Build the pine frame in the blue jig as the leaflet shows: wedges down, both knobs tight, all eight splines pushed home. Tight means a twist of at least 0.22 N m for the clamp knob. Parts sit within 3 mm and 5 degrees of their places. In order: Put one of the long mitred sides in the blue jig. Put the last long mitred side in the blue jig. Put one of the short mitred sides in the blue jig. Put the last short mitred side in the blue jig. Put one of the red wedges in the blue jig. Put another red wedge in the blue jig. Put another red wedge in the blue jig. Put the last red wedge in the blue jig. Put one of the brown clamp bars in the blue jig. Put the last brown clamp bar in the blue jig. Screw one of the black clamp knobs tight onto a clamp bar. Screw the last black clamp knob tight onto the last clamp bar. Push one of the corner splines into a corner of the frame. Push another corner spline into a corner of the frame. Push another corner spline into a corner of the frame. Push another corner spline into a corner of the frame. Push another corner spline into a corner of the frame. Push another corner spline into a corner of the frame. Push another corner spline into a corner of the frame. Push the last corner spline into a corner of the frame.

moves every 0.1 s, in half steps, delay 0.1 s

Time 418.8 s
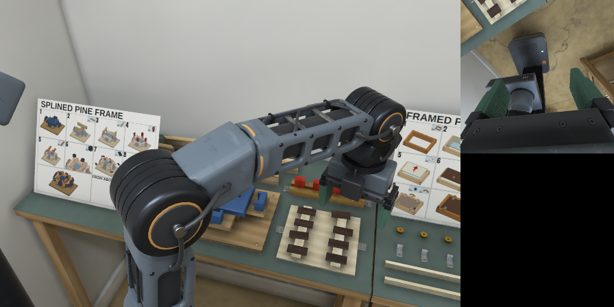C538 R551634381500600500582500443094e477583339

hold
R500494500
R500482500e500482500
R500464500e500464500
R500452500e500454500
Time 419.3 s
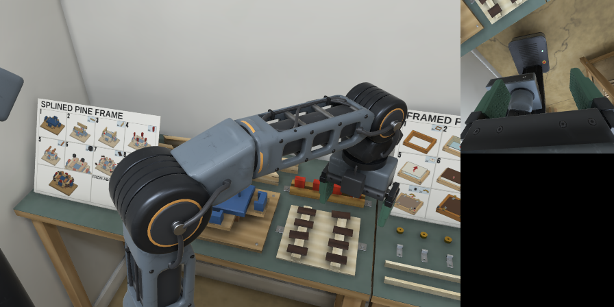C538 R551630381500600500582500443094e477579339

R500448500e500456500
R500452500e500458500
R500460500e500458500
R500474500e500460500
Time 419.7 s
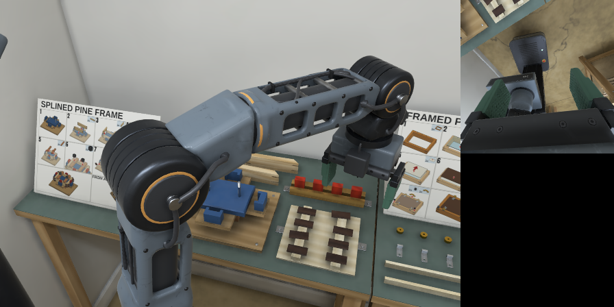C538 R551620381500600500582500443094e477570339

hold
hold
hold
hold
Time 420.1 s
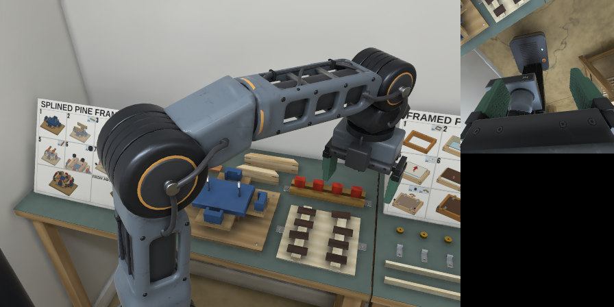C538 R551619381500600500582500443094e477567339

R500498500
B500500502
B500500511
B500500526
B500500543
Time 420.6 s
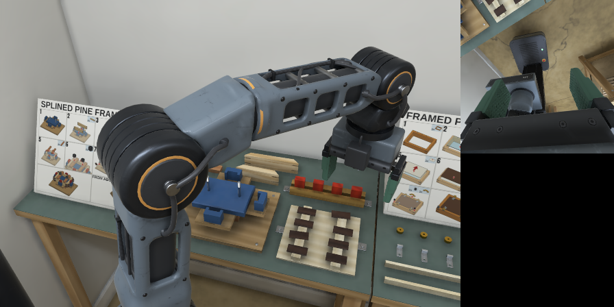C538 R550618383500600500583500445094e476567340

R498500501 B500500556
B500500566
R499500503 B500500571
B500500572
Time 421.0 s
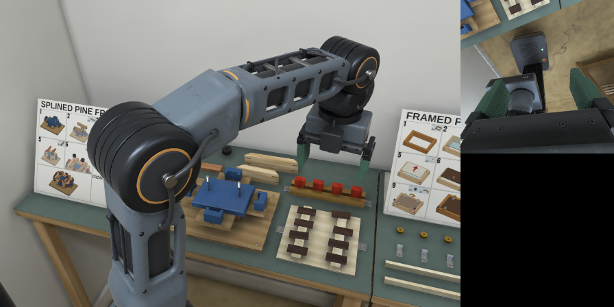C538 R538618397500600500592500460094e473567342

B500500569
B500500563
B500500552
B500500538
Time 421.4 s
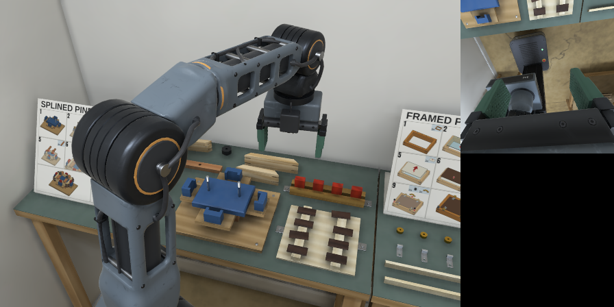C538 R522618411500600500598500479094e469567344

R502500498 B500500522
B501500509
B504500507
B508500514
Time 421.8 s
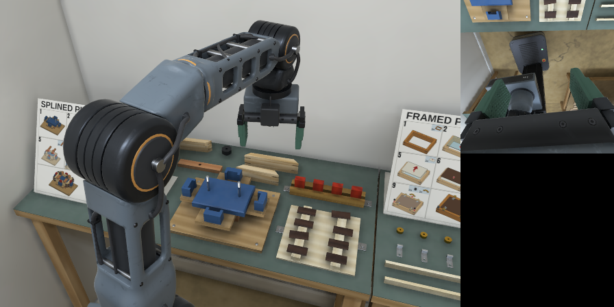C538 R516618414500600500599500484094e468567345

R500500502 B513500526
B518501537
B522501547
R498500502 B526501554
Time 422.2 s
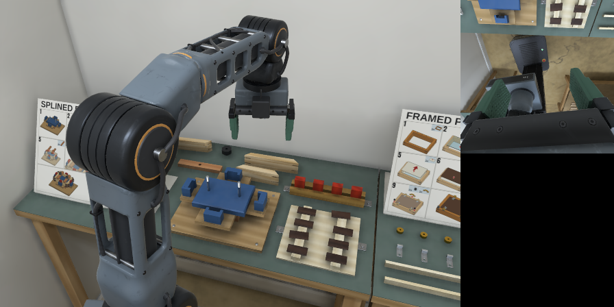C538 R509618425500600500600500493094e467567353

R498500502 B530502560
B534502567
B536502572
B538503575
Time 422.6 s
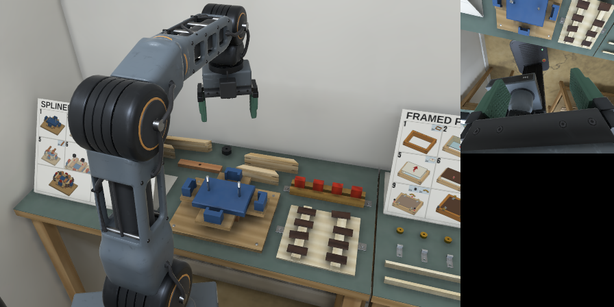C538 R490618445500600500599500511094e462567367

B540503580
B541503581
B541503581
B541503582
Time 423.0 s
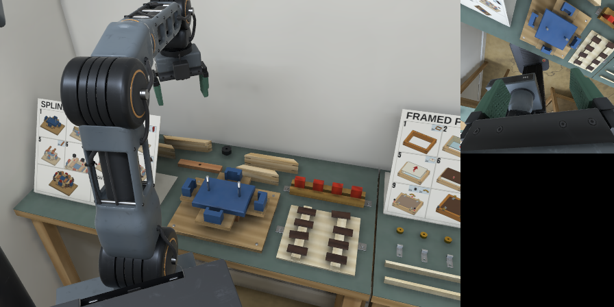C538 R461618466500600500594500535094e452567383

B540503580
B538503577
B536503573
B534503567
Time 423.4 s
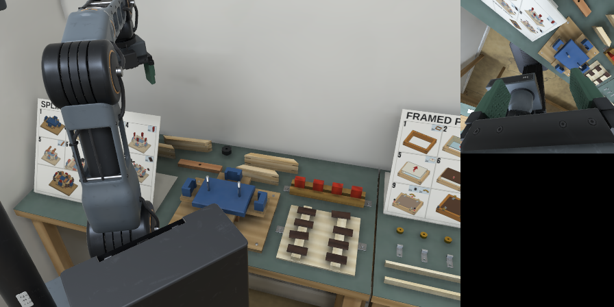C538 R428618479500600500583500556094e439567396

B531502560
B528502552
B524502545
B519501538
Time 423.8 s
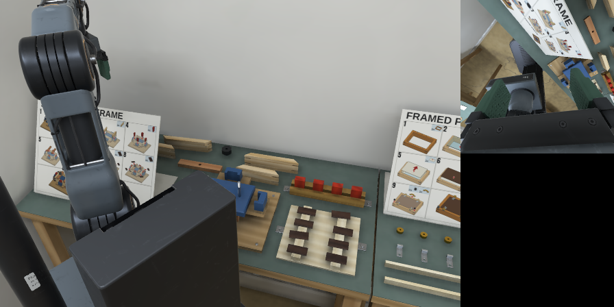C538 R402618483500600500572500570094e428567403

B514501528
B509501519
R503500500 B504501510
hold
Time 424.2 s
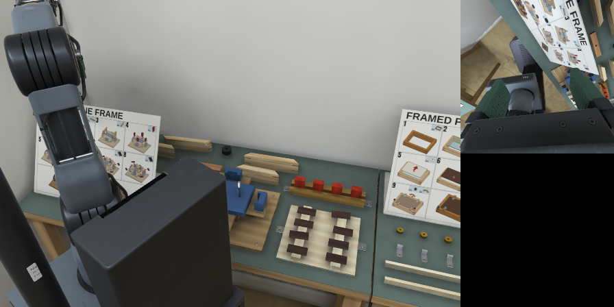C538 R391618484500600500567500575094e423567405

hold
hold
hold
hold
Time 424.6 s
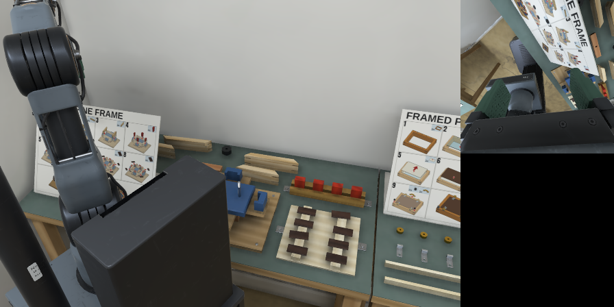C538 R391618484500600500566500575094e423567405

B500500500
E490501
E468502
E437504
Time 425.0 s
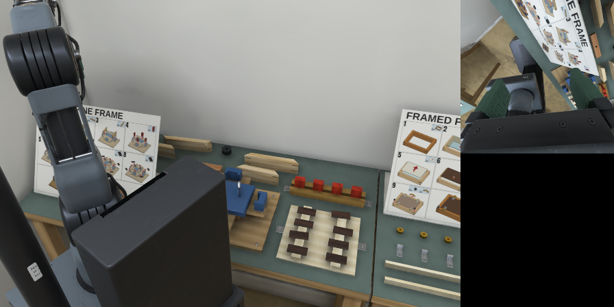C538 R391618484500600500566500575094e423567405

E404507
E376509
E356510
E346511
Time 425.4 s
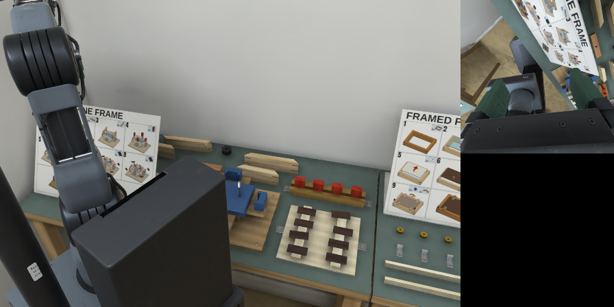C538 R391618484500600500566500575094e423567405

E347511
E359510
E381508
E412506
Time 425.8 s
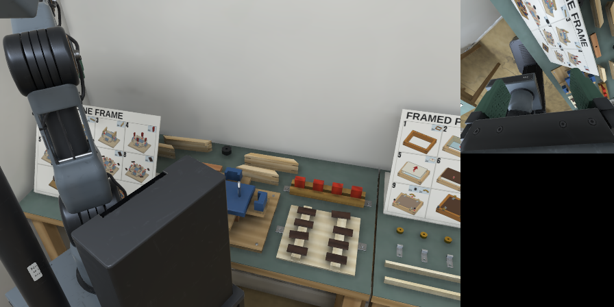C538 R391618484500600500566500575094e423567405

E448504
hold
hold
hold
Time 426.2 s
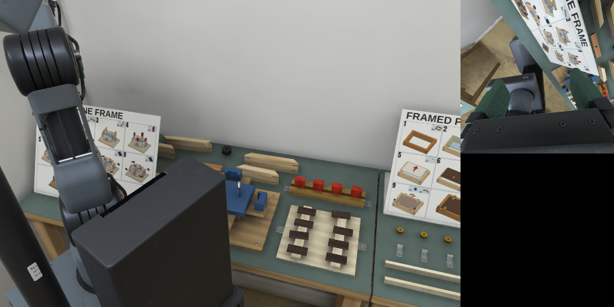C538 R391618484500600500566500575094e423567405

hold
hold
hold
R504504504500512500460
R511512513500526500460
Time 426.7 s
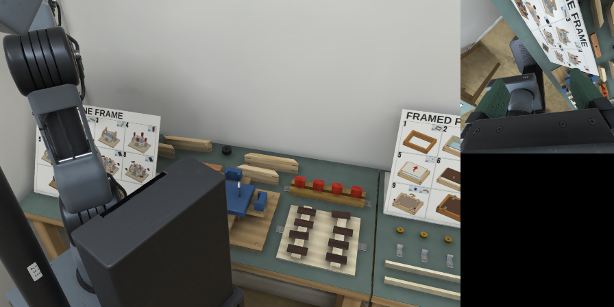C538 R391619484500600500569500573094e423567405

R526526530500542500460
R540540545500558500500
R551554557500570500460
R558562567500578500461
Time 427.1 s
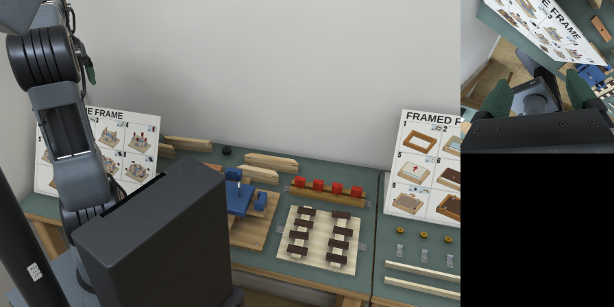C538 R399627492500600500592500540075e423568412

R563566573500580500500
R566568574502582499500
R566570574502582499500
R567570576502582499500
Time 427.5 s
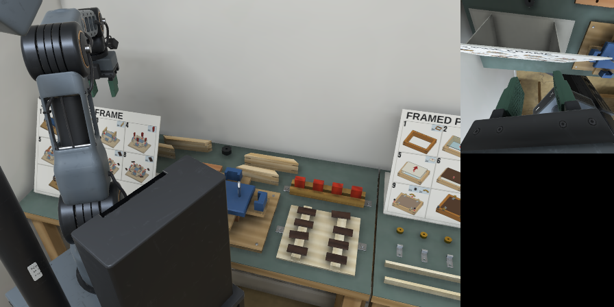C538 R413641508500600500598500481045e423572426

R565570577502582499500
R565570577502582499500
R567568576502580499500
R567568576500580500500
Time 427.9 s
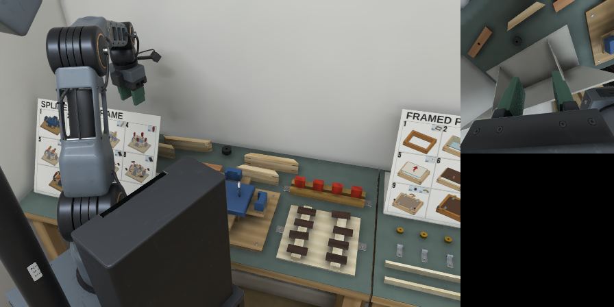C538 R427656524500600500570500428045e427581443

R565572577500582500500
R563578573502580499500
R557584565502574499500
R548586556502564499500
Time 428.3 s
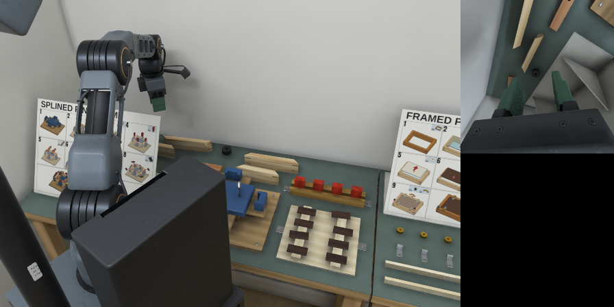C538 R441673539500600499519499402045e432596459

R537582544502550499500
R525574532502538499500
R518570522502530499500
R513572518502524499500
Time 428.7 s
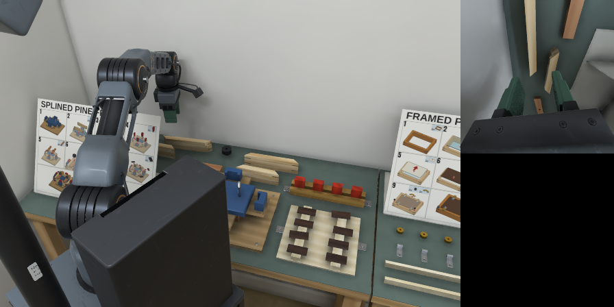C538 R447689546500600499487499401045e436610467

R509574513502520499500
R506570508500516500500
R503556505500510500500
R501538502
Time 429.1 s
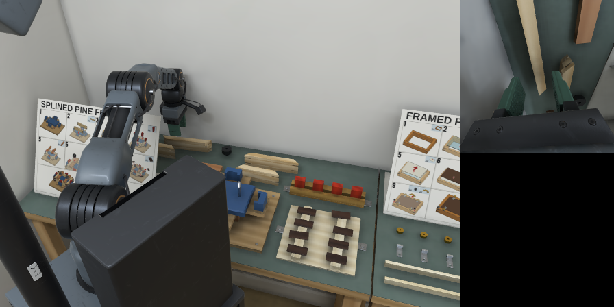C538 R449704548500600499475499403045e437620471

R500518500503502501500
R500506500
R500500500500500500500
R500500500
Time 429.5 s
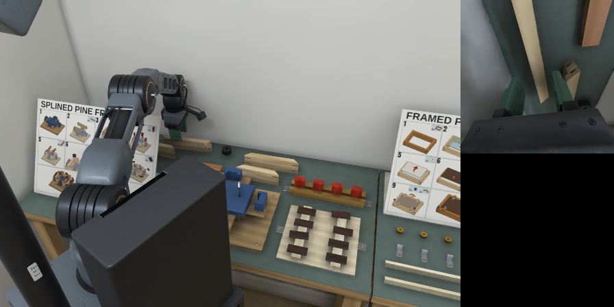C538 R449706548500600500475500403045e437621472

hold
R500500500500500500485
R496510497
R493520495
R495526494
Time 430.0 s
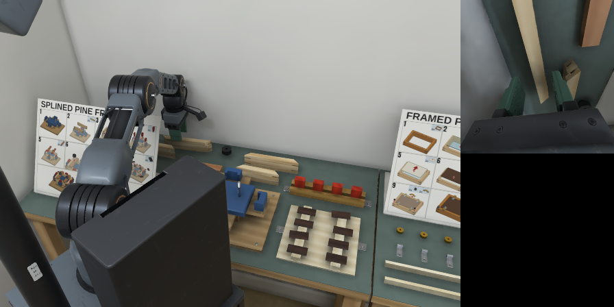C538 R448708548500600500475500403036e437621472

R496524497500500500468
R499516498
hold
hold
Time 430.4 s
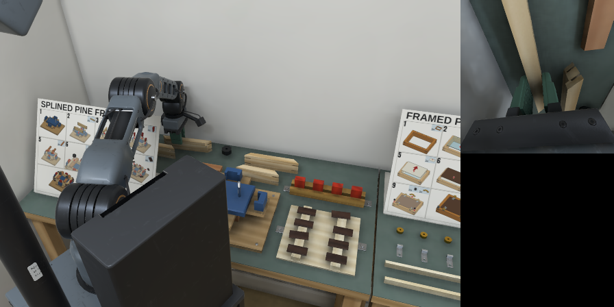C538 R448712547500600500475500403018e437623472

R500498500
R500488500
R502470499
R506442490
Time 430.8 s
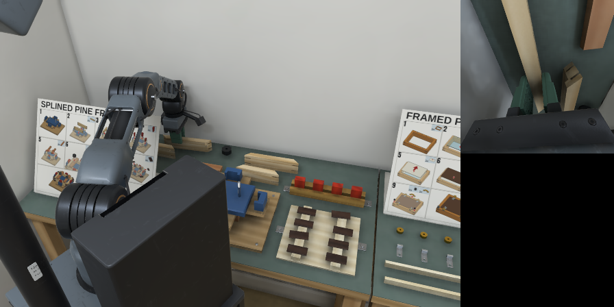C538 R448709547500600500475500403018e437621472

R515422477
R531416454500502500500
R545422429
R557440412500502500500
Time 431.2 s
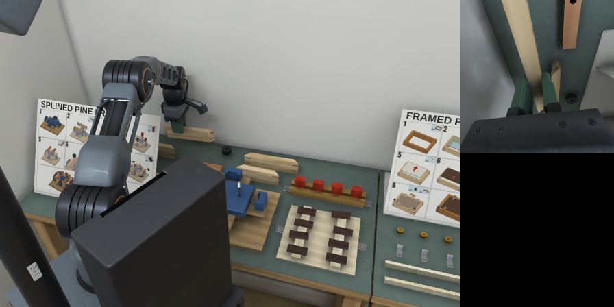C538 R454693538500600501474501403018e439604463

R563458402500504500500
R565474396497504499500
R566484394497504499500
R567490393
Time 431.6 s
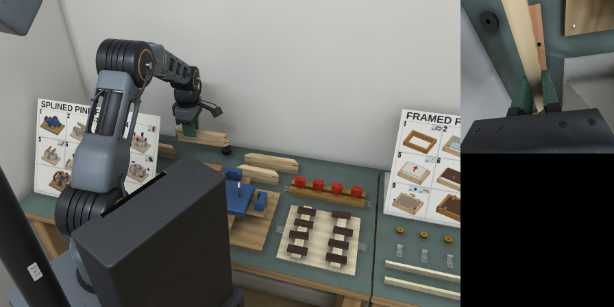C538 R467686516500600501471501404018e444588449

R568490395498502501500
R566492396498504501500
R563496402499504498500
R554500415
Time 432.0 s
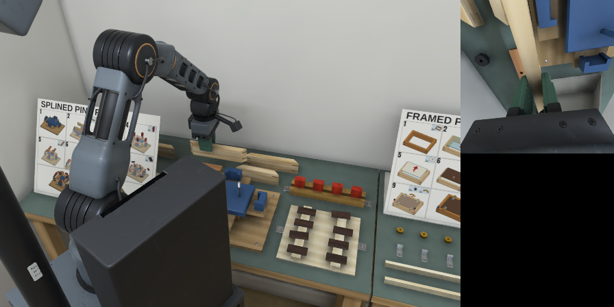C538 R480684494500600501469500405018e448580437

R546504430499502498500
R532510453
R519512471
R509508487
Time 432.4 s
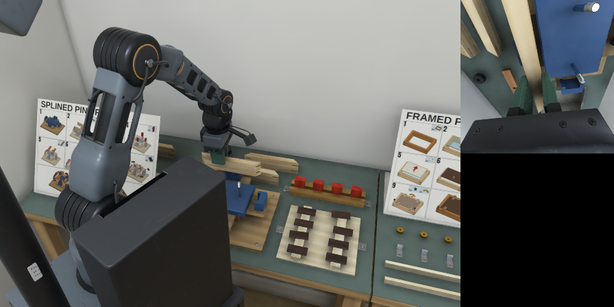C538 R487686483500600500468500405018e451578432

hold
hold
R498500501
hold
R500500500
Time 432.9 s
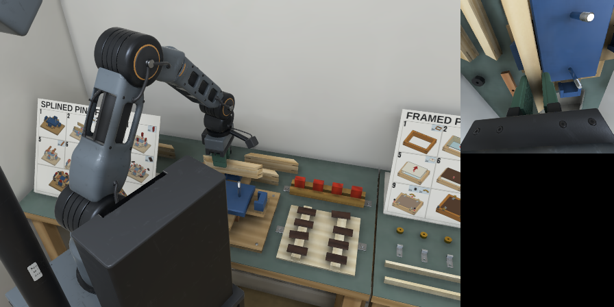C538 R488686482500600500468500405018e451579432

R499506498
R495516498498502501500
R493528499
R497536499
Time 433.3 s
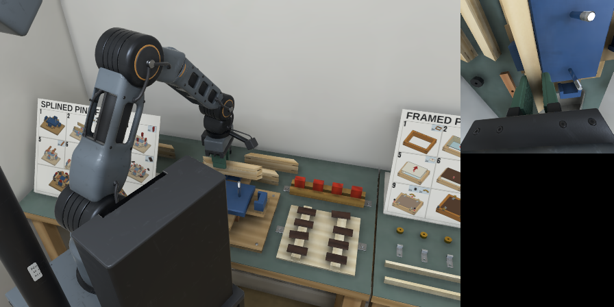C538 R487688482500600499467499405018e452580433

R500536500
R500532500
R500522500500500500510
hold
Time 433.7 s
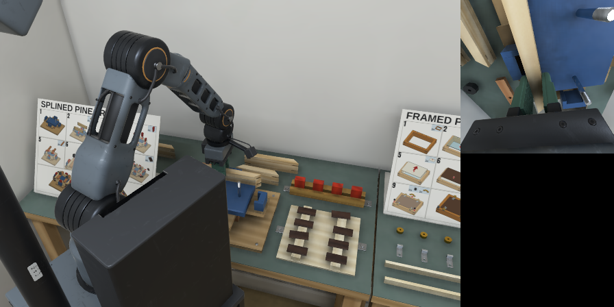C538 R487696482500600499467499405018e454582437

hold
R500502500
hold
hold
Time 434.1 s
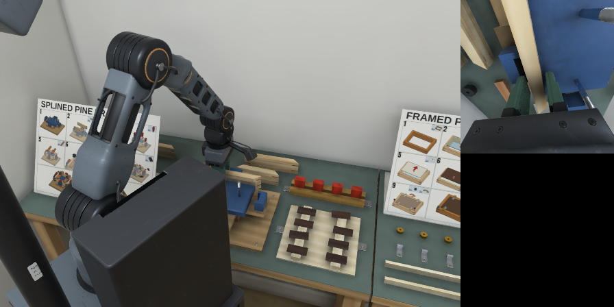C538 R487696482500600499467499405028e454583437

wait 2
R500488500
R500474500500500500518
R504456504
R511448513
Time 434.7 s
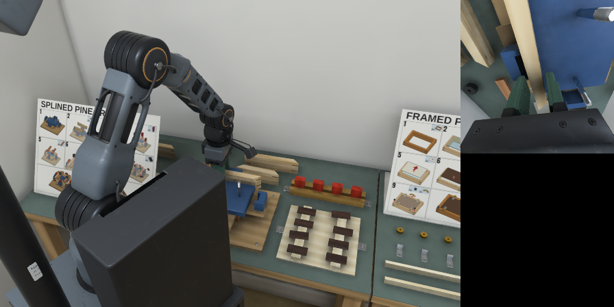C538 R487693482500600499467499405028e452581434

R528456529
R542476544500498500500
R557504561
R567526572
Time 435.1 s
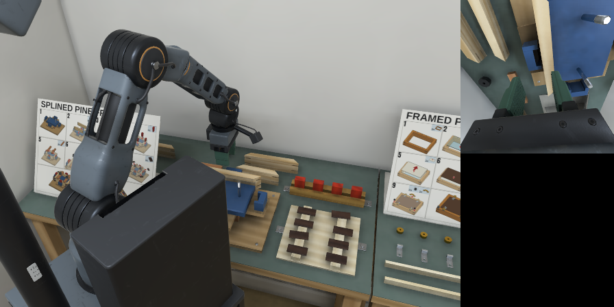C538 R494685489500600499468499405046e456584438

R571542576
R571550576
R567552572502500499500
R562552565
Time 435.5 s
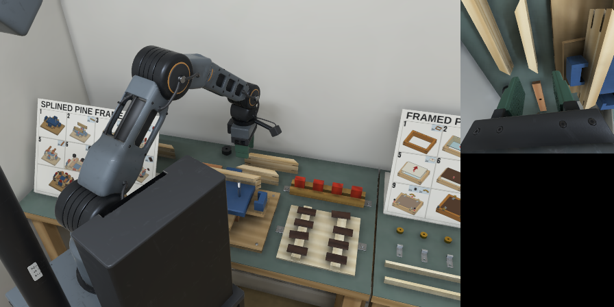C538 R509694505500600499468499405046e466601450

R551548553
R541544542
R528534529
R514526515
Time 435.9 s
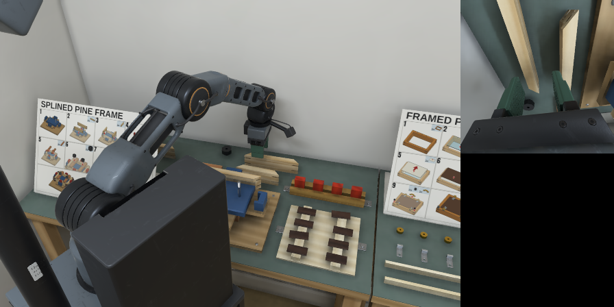C538 R519704515500600499468499405046e472618456

R505514506
hold
hold
hold
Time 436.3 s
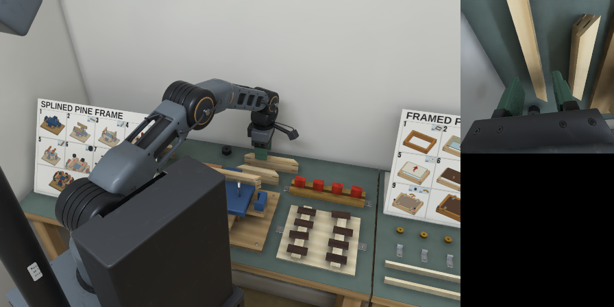C538 R520706517500600500468500405046e472620457

R498510501500498500485
R498520501
R498526501
R500524500502500499500
R500516500
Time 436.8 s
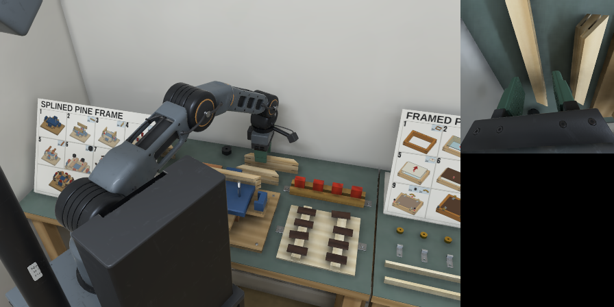C538 R520710517500600500469500405042e473623457

R500506500500500500463
hold
hold
hold
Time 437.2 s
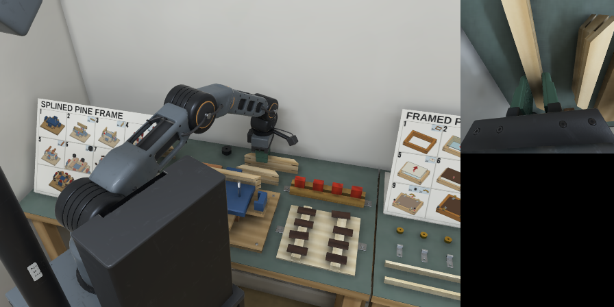C538 R520712517500600500469500405018e473624457

R499498498
R499486498
R498468496
R490442485
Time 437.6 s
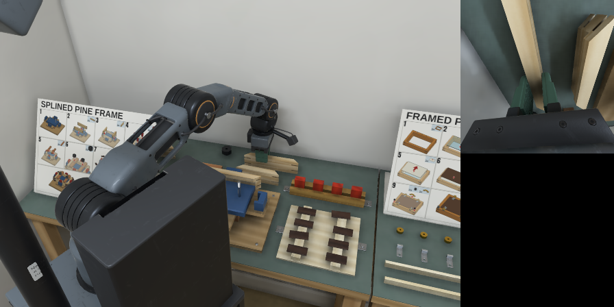C538 R520710517500600500469500405018e472621457

R478424469
R463416444
R451420424
R442428410
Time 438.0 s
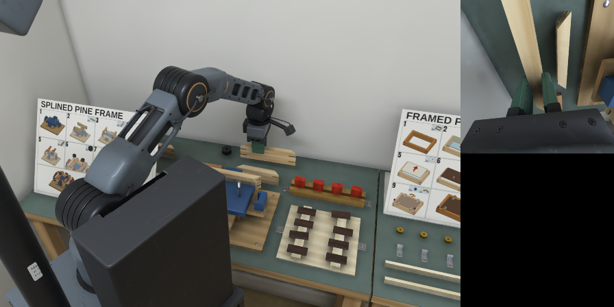C538 R514694508501600501469501405018e466600448

R438438406
R434448403498502501500
R433452401
R434454399
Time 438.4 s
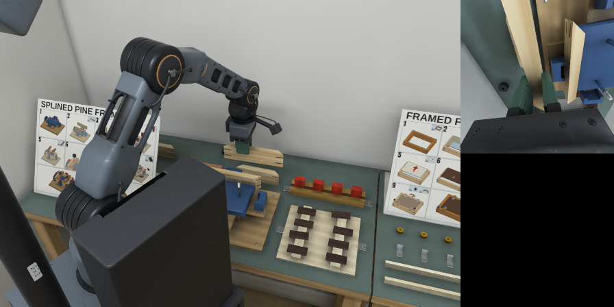C538 R501682489501600501469501405018e455581433

R433456397
R433466397
R433478401
R443500417
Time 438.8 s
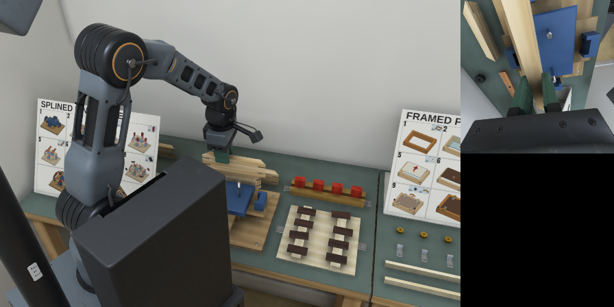C538 R486673467501600501468501405018e441570415

R455520431
R469544451
R480556468
R490552485
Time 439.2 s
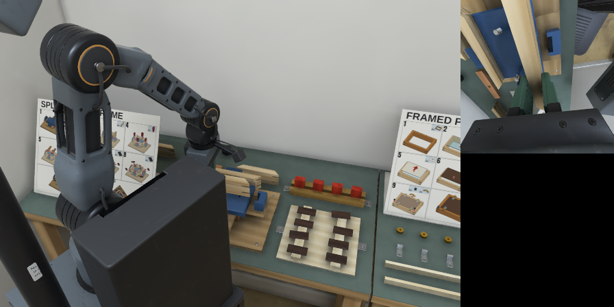C538 R477679454500600500468500405018e438569411

R497538495
R499520498
hold
hold
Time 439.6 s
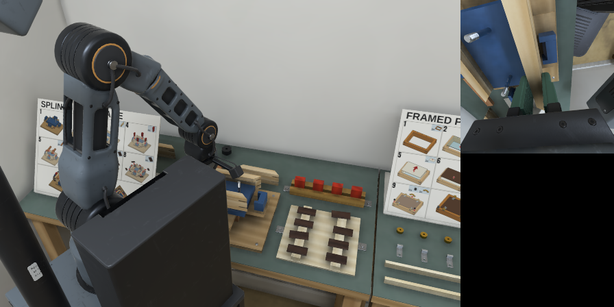C538 R477686453500600500468500405018e441570414

hold
R501512502
R500524500502502499500
R500534500
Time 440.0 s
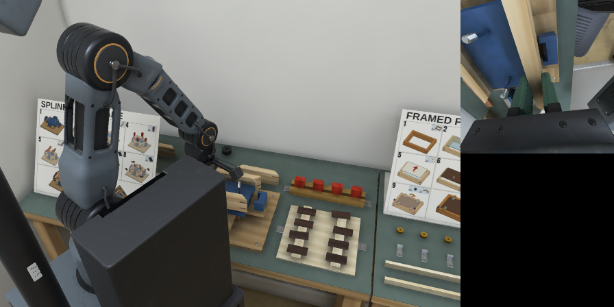C538 R477689453500600500468500405018e443570416

R500536500
R500532500
R500526500500500500510
R500514500
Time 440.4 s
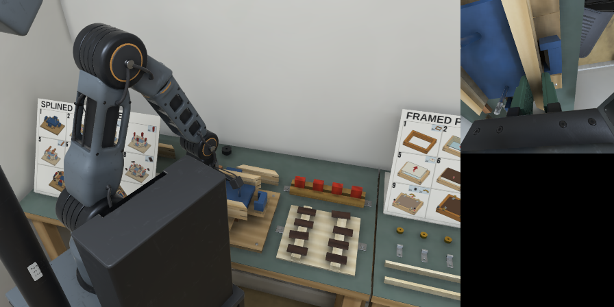C538 R477696453500600501468501405018e447573420

hold
hold
hold
hold
R500486500
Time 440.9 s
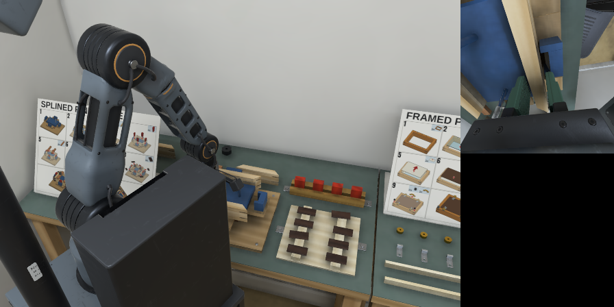C538 R477696453500600501468501405028e447573421

R500468500500500500518
R505442506
R513426518
R527430540
